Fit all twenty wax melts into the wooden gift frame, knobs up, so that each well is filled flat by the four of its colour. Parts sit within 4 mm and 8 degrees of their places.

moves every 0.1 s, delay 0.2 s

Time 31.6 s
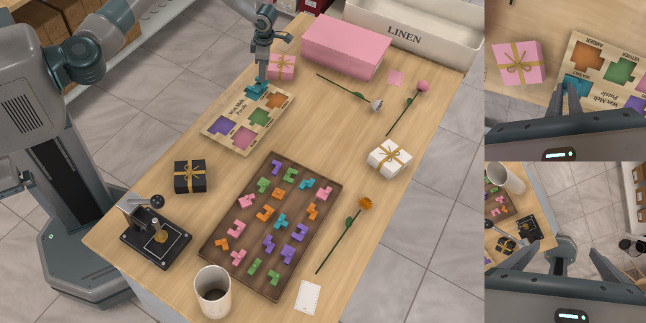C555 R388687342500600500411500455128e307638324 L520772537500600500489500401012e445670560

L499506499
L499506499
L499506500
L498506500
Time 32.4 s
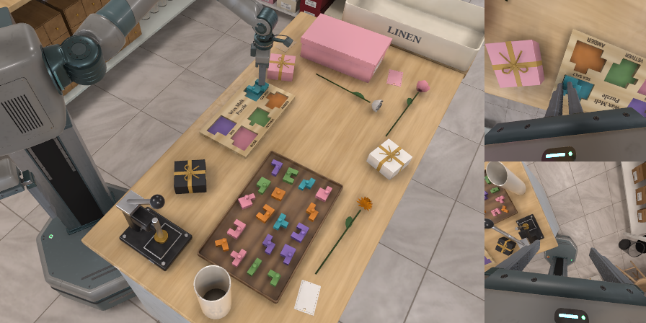C555 R388687342500600500411500455128e307638324 L520776536500600499490500401012e446671560

hold
hold
hold
hold
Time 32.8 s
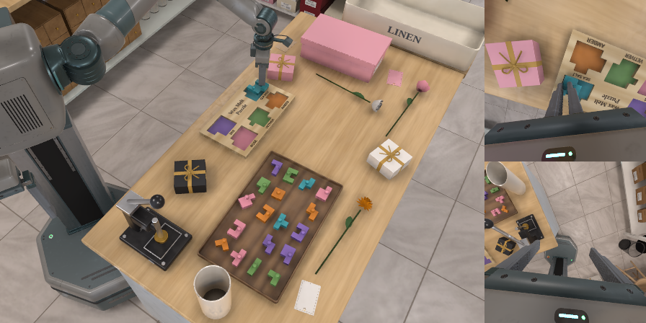C555 R388687342500600500411500455128e307638324 L520776536500600499490499401012e446671560

hold
hold
hold
hold
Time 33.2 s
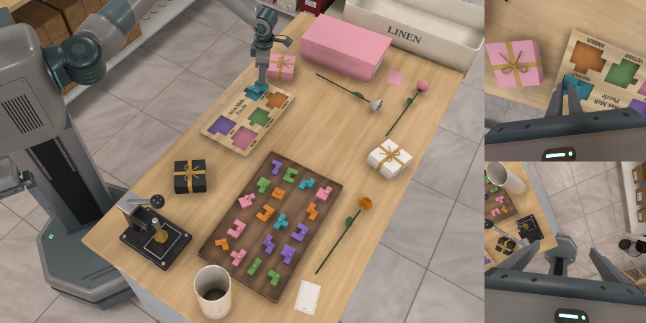C555 R388687342500600500411500455128e307638324 L520776536500600500490500401012e446671560

L498498501
L498497501
L498499501
L498502501
L499505500
L499507500
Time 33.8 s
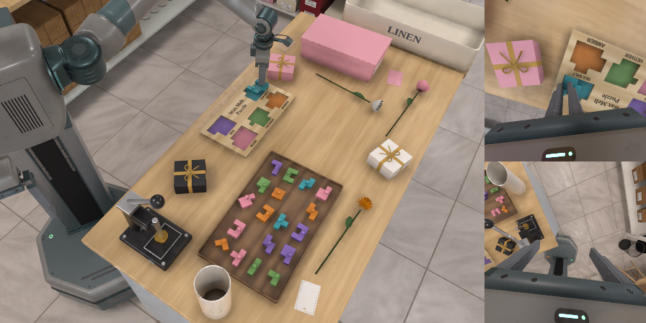C555 R388687342500600500411500455128e307638324 L520775536500600500490500401012e446671560

L498509500
L499499501500500500500
hold
hold
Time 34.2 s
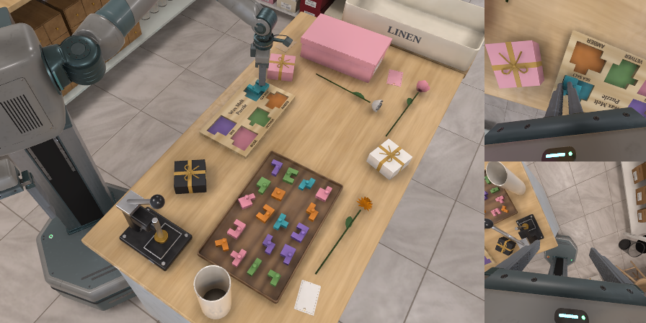C555 R388687342500600500411500455128e307638324 L520776536502600499490499401012e446671560

hold
L498497500
hold
L499498500
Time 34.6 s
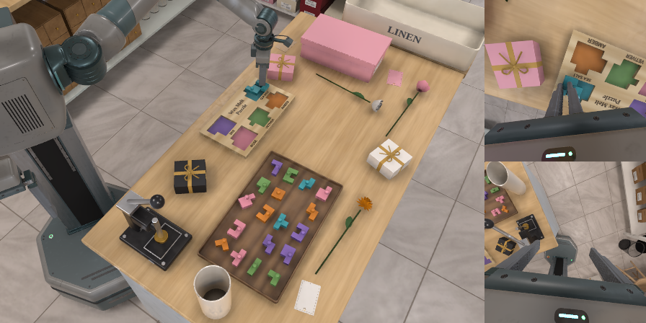C555 R388687342500600500411500455128e307638324 L520776536501600499490499401012e446671560

L499498500
L498499500
L498502500
L498504500
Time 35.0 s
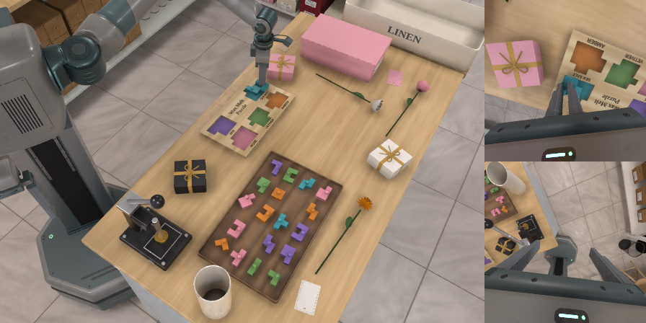C555 R388687342500600500411500455128e307638324 L520776536501600499490499401012e446671560

L499506500
L499506501
L499505501
L499505501
